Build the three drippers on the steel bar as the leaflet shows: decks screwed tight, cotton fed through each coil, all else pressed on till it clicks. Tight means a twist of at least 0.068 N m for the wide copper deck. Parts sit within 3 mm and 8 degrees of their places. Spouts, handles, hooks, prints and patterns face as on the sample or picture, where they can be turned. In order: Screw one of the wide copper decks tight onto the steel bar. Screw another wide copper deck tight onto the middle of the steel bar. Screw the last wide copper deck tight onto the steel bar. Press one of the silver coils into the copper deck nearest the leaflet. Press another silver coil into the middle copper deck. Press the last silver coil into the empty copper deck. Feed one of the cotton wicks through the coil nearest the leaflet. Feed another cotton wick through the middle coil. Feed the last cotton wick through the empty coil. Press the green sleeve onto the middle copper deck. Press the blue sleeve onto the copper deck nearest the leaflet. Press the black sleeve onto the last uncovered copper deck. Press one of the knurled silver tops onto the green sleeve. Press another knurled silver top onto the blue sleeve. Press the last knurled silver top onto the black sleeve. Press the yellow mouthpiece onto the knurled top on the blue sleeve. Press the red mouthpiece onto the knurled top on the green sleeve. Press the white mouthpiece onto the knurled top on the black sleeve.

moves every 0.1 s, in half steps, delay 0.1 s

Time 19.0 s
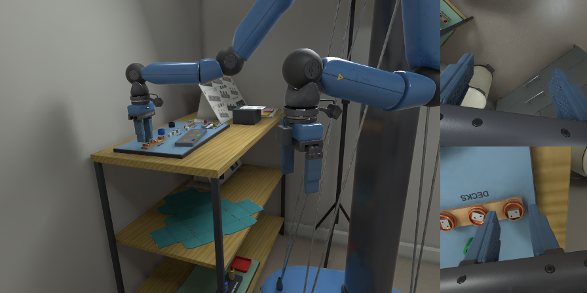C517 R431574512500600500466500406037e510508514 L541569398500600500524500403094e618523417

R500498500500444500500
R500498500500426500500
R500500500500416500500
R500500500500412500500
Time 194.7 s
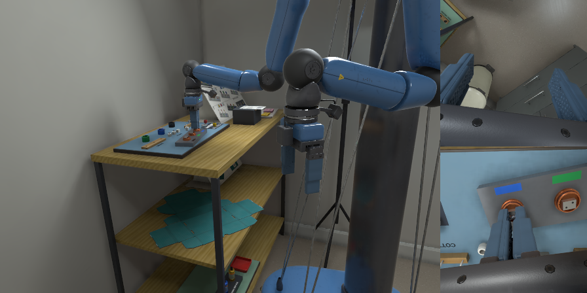C517 R473574554499600500478500402008e546524523 L541569397500600500524500403094e618523417

hold
hold
R502510500 L498498502
R502504500500500498510
R502502500500500498506
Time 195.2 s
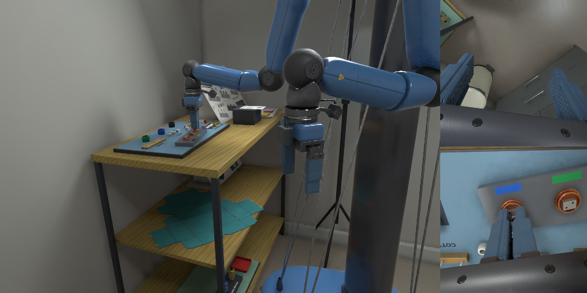C517 R473574554499600500478500402008e546525523 L541569398500600500524500403094e618523417

hold
hold
hold
hold
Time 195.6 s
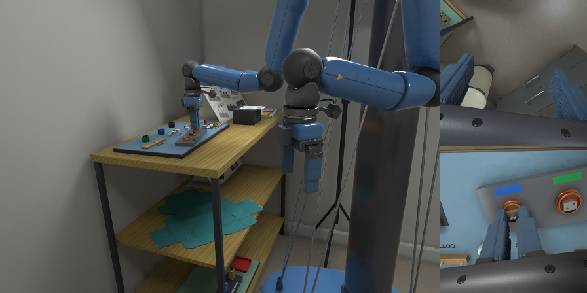C517 R473575554500600500478500402014e546525523 L541569398500600500524500403094e618523417

hold
hold
hold
R500486500
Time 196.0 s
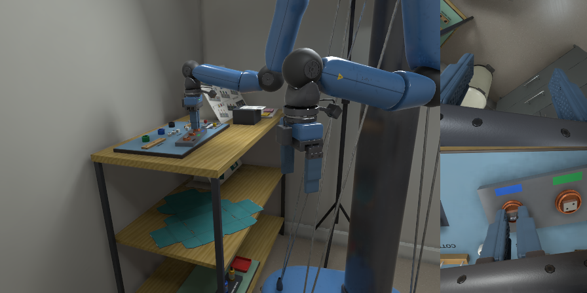C517 R473575554500600500478500402014e546524523 L541569398500600500524500403094e618523417

R496474500
R470476506500506500500
R441486513500512500500
R425500516500514500500
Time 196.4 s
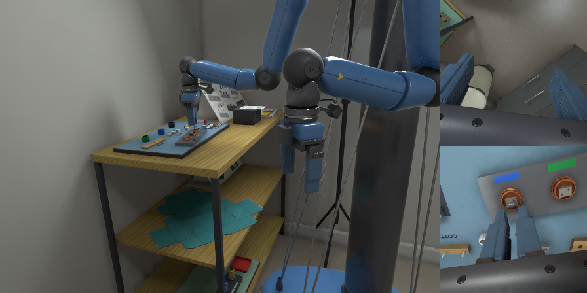C517 R467570555500600500474500404014e540523525 L541569398500600500524500403094e618523417

R419510516500516500500
R429512514500514500500
R447508511500510502500
R468506506500506502500
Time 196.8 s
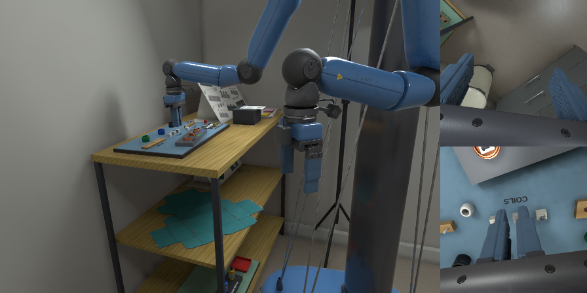C517 R451573558500600500464500407014e526517530 L541569398500600500524500403094e618523417

R484506503500504502500
R492504502
R496502502
hold
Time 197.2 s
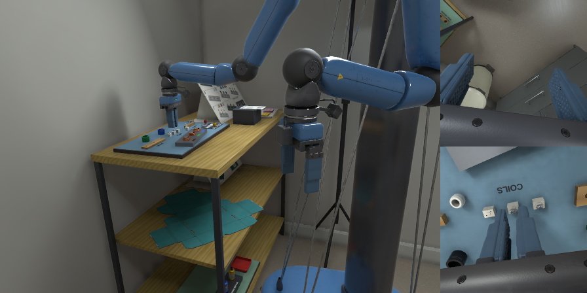C517 R449574558500600500462500407014e524515530 L541569398500600500524500403094e618523417

hold
hold
hold
R502510500
R500520500
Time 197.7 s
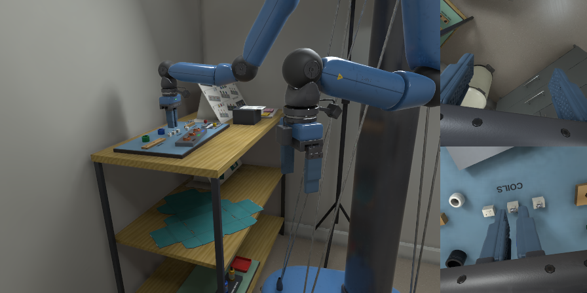C517 R449574558499600500462500407014e524515530 L541569398500600500524500403094e618523417

R500518500
R500512500
R500508500
R500504500
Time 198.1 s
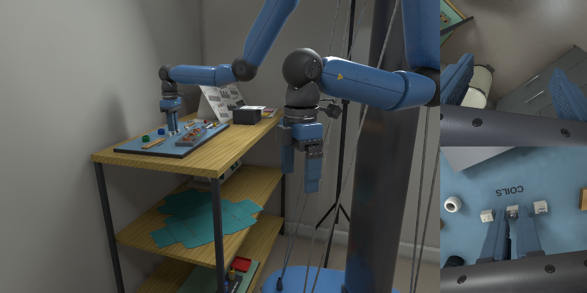C517 R449578558500600500462500407014e524515530 L541569398500600500524500403094e618523417

hold
hold
R500500500500500500486
hold
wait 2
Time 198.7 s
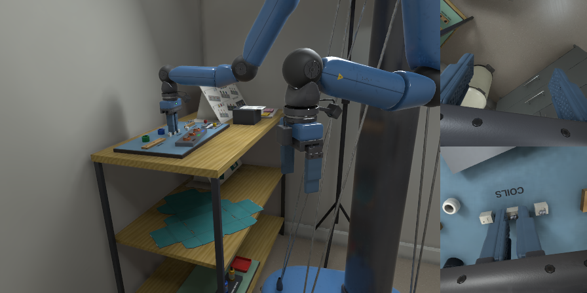C517 R449578558500600500462500407014e524515530 L541569398500600500524500403094e618523417

hold
hold
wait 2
R500478500
R504460496
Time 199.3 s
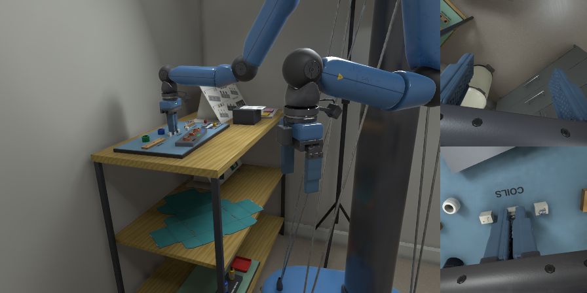C517 R448576558499600500462500407008e524515530 L541569398500600500524500403094e618523417

R525462475500494498500
R547474450500488498500
R561484435500484500500
R568494429498482500500
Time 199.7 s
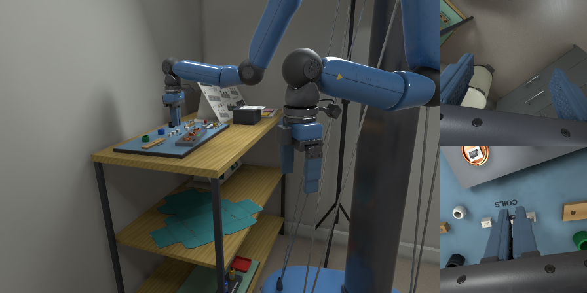C517 R457570549500600501470500405008e533520525 L541569398500600500524500403094e618523417

R561500437498484500500
R551502449500488498500
R532506468500492498500
R517508483
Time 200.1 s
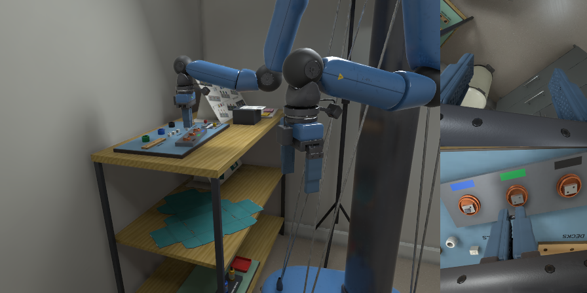C517 R469570538500600501479500402008e545524520 L541569398500600500524500403094e618523417

R506504492
R502502496
R502500498
hold
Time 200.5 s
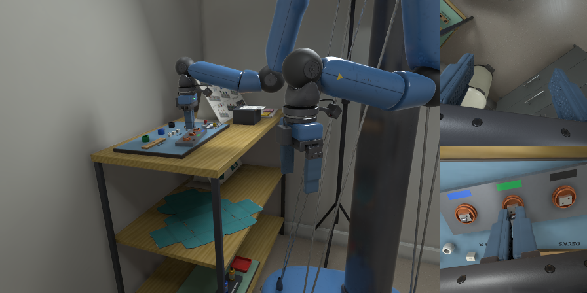C517 R469571537500600500479500402008e546525519 L541569398500600500524500403094e618523417

hold
hold
R498506500
R498512500
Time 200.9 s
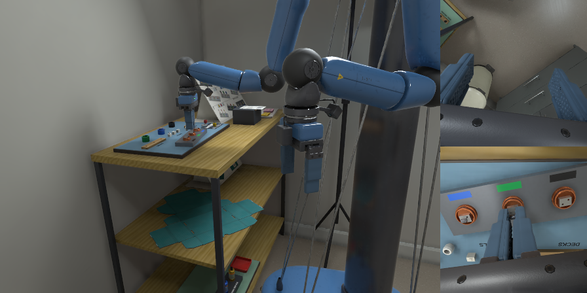C517 R469571537500600500479500402008e546525519 L541569398500600500524500403094e618523417

R500510500
R502506500
R500506500
R500508500
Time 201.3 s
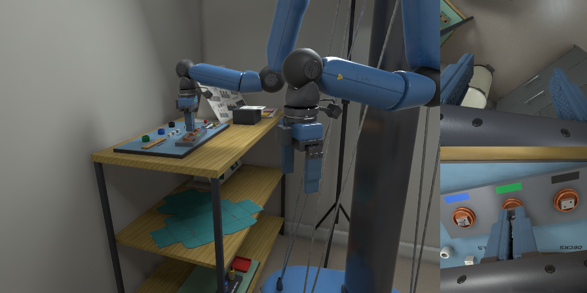C517 R469574537500600500479500402008e547525519 L541569398500600500524500403094e618523417

R500506500
hold
hold
R500504500
R500508500
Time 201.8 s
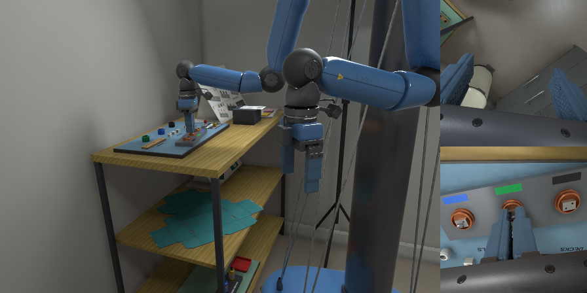C517 R469574537500600500479500402008e547525519 L541569398500600500524500403094e618523417

R502510500
R502512500
R502514500
R502516500
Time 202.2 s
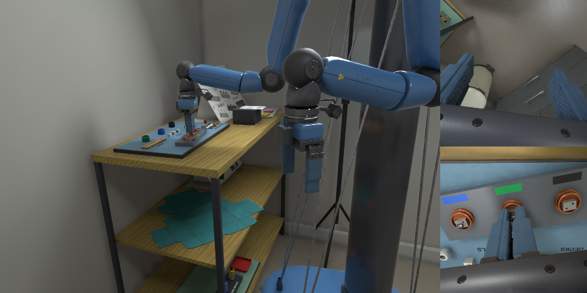C517 R469574537500600500479500402008e547525519 L541569398500600500524500403094e618523417

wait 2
R502510500
R502504500498500500510
R502502500498500500506
hold
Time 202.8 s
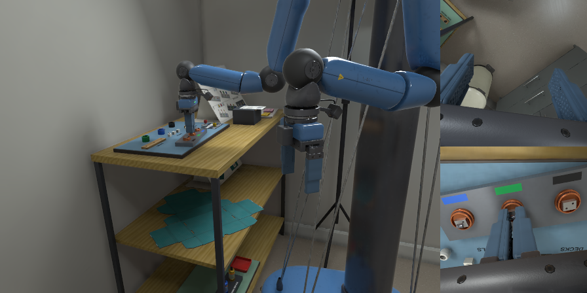C517 R469574537499600500479500402008e547525519 L541569398500600500524500403094e618523417

R500502500
hold
hold
hold
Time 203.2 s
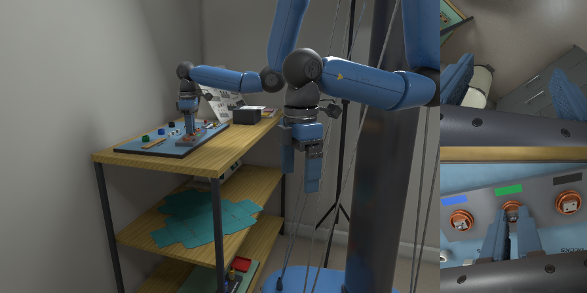C517 R470575537500600499479499402015e547525519 L541569398500600500524500403094e618523417

hold
hold
R500486500
R496472502
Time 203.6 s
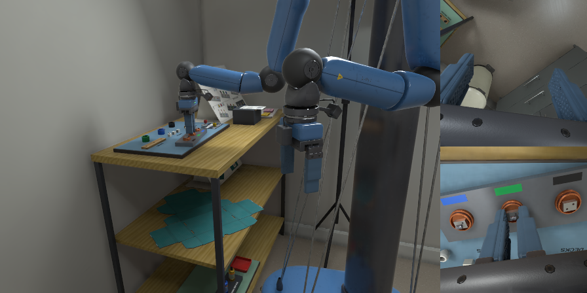C517 R469574537500600499479499402014e547525519 L541569398500600500524500403094e618523417

R473474517500504500500
R444486531500512500500
R426500542500516498500
R420510546500518498500
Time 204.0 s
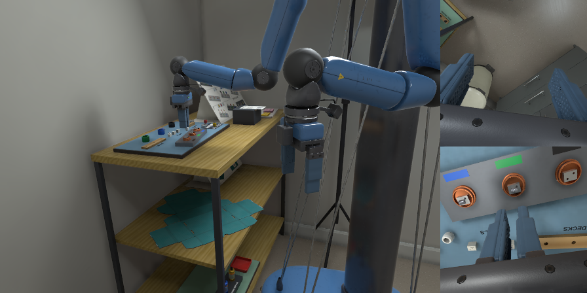C517 R459571543500600500472500404014e535521523 L541569398500600500524500403094e618523417

R430512540500516500500
R446510531502512502500
R467508518502508502500
R484506509
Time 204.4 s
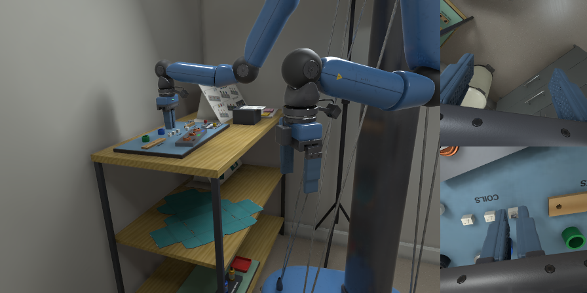C517 R446573550500600500463500407014e523515527 L541569398500600500524500403094e618523417

R494504504
R498502502
hold
hold
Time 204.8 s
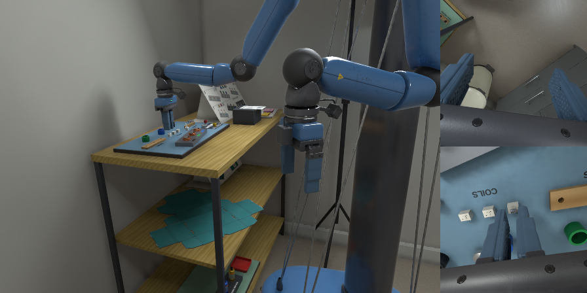C517 R445574550500600500463500407014e522515528 L541569398500600500524500403094e618523417

R500500500
hold
R500500500
R500508500
R500518500
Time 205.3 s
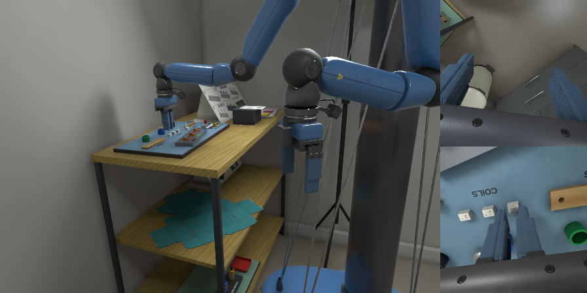C517 R445575550500600500463500407014e522515528 L541569398500600500524500403094e618523417

R500518500
R500514500
R500508500500502500500
hold
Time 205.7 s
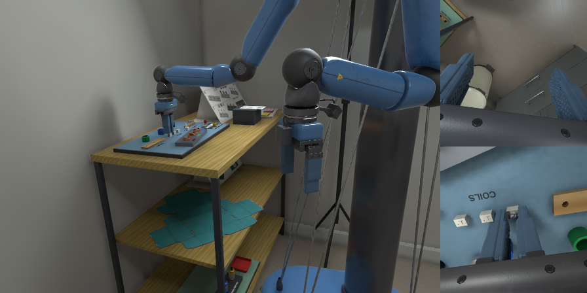C517 R445578550500600500462500407014e522515528 L541569398500600500524500403094e618523417

R500500500
R500500500500500500486
hold
hold
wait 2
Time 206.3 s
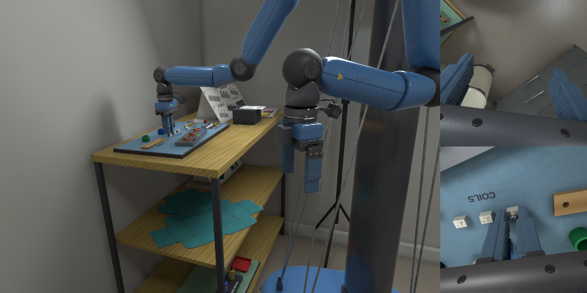C517 R445578550500600500462500408008e522515528 L541569398500600500524500403094e618523417

hold
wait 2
R500478500
R502460496500498500500
R517462475500496500500
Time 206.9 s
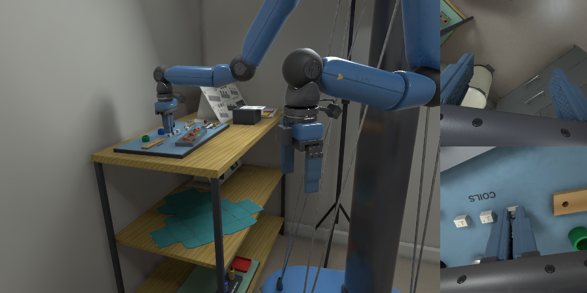C517 R445575550500600500462500407008e522515528 L541569398500600500524500403094e618523417

R535474452500492500500
R548486432500488500500
R552494421500484498500
R554498421498484498500
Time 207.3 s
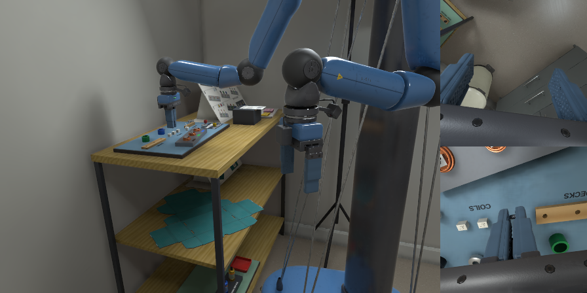C517 R453570539499600500469500405008e533521521 L541569398500600500524500403094e618523417

R550500426498486500500
R541502440500490500500
R532504454500492500500
R522504469
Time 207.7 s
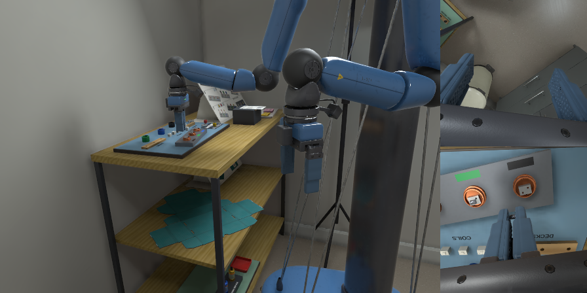C517 R464570524499600501478500402008e543524517 L541569398500600500524500403094e618523417

R511504485498498498500
R504504492
hold
hold
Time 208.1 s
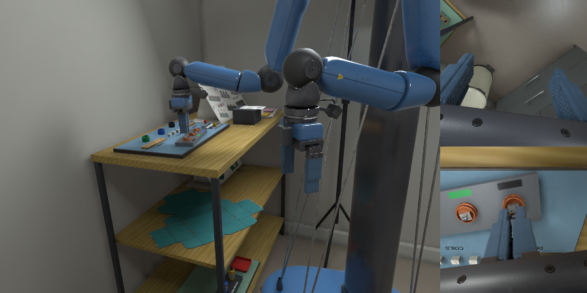C517 R466571521500600500480500402008e545524516 L541569398500600500524500403094e618523417

R500500500
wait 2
R500506500
R500510500
R500510500
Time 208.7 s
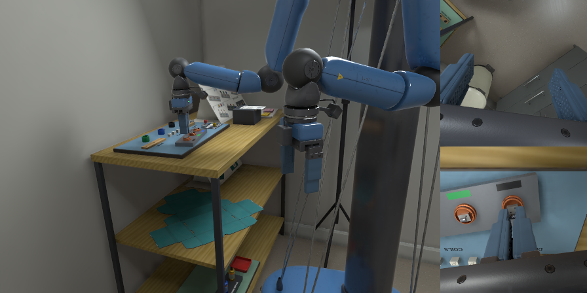C517 R466572521500600500480500402008e545524516 L541569398500600500524500403094e618523417

R500506500
R502506500
R502508500
R500506500
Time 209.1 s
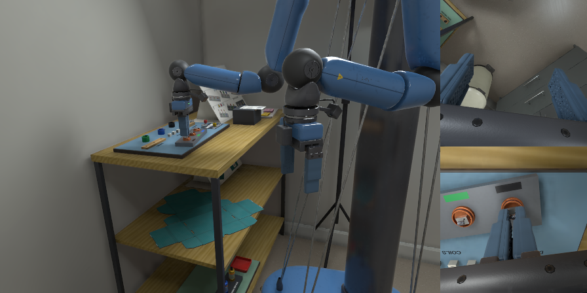C517 R466574521500600500480500402008e545525516 L541569398500600500524500403094e618523417

hold
hold
R500504500
R502508500
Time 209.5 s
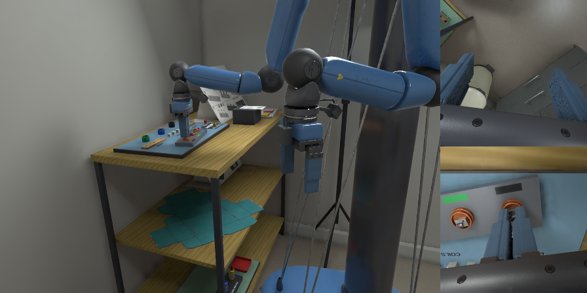C517 R466574521500600500480500402008e545525516 L541569398500600500524500403094e618523417

R502510500
R502512500
R502514500500500500500
R502516500
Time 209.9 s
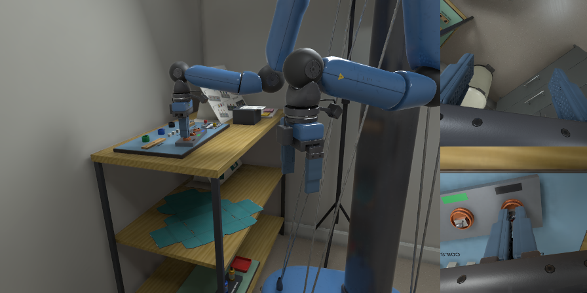C517 R466574521500600500480500402008e545524516 L541569398500600500524500403094e618523417

hold
hold
R502510500
R502504500500500500510
R502502500500500500506
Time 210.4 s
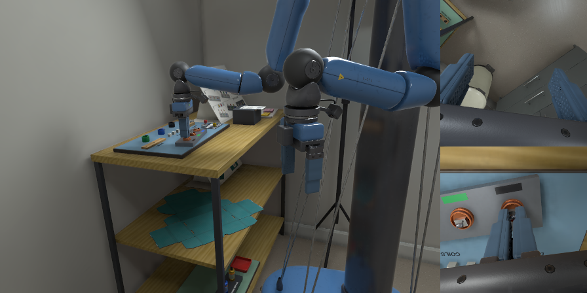C517 R466574521499600500480500402008e545525516 L541569398500600500524500403094e618523417

hold
hold
hold
hold
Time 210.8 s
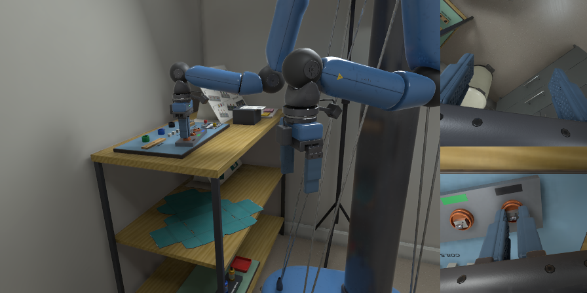C517 R466575521500600500480500402014e546525516 L541569398500600500524500403094e618523417

R498500500
hold
hold
hold
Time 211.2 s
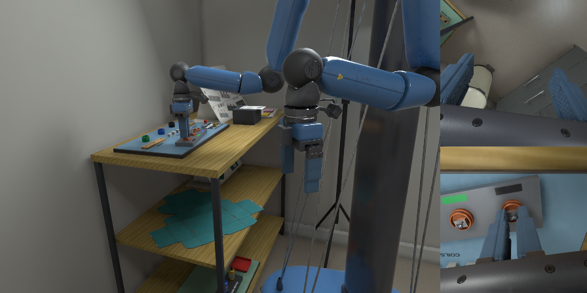C517 R466575521500600500480500402014e545525516 L541569398500600500524500403094e618523417

hold
R500486500
R502474504500500500497
R500474530502502506500
R499482560503504514500
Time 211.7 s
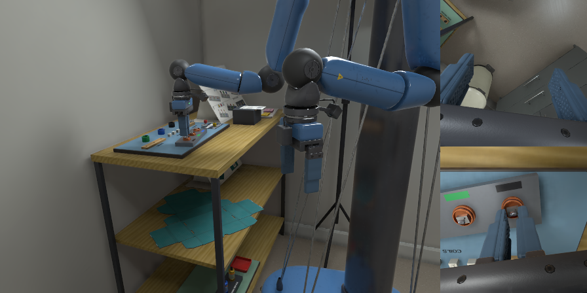C517 R466571522499600500480500402014e546525517 L541569398500600500524500403094e618523417

R500492582505504520500
R501500594507506524500
R501506600509508528500
R499506600510510531500
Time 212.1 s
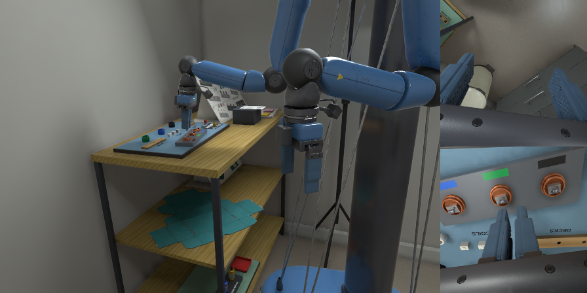C517 R465570540483598504476499403011e553526518 L541569398500600500524500403094e618523417

R499506600510510533500
R499508600510508533500
R499506600512508533500
R499506600512510531500
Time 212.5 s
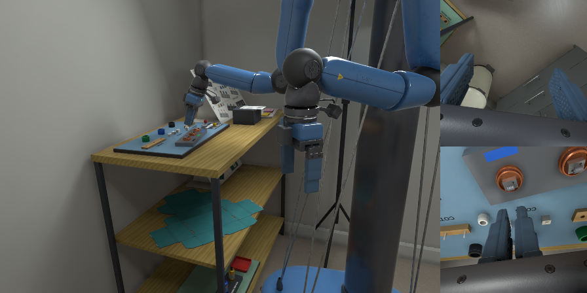C517 R465571562460591512470499405011e559527518 L541569398500600500524500403094e618523417

R499506598511508527500
R499508590511508525500
R500508574509506518500
R499506558507504512500
